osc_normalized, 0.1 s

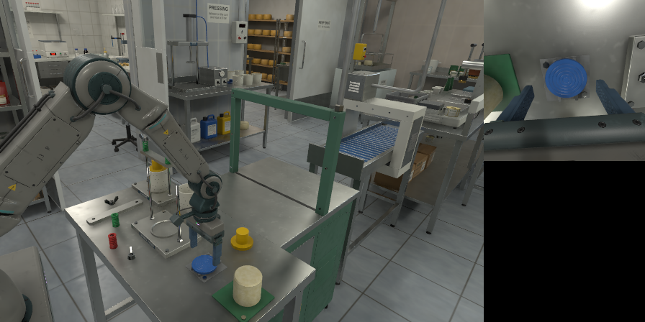R 553 15 65, -1 1 -100, -15 99 1, 92. Base. Camera 196 -613 663, 55 73 -40, 81 -59 4

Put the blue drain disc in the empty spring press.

[0.006, 0.007, -0.057, 0.000, 0.000, 0.000, -0.67, 0.000, 0.000, 0.000]
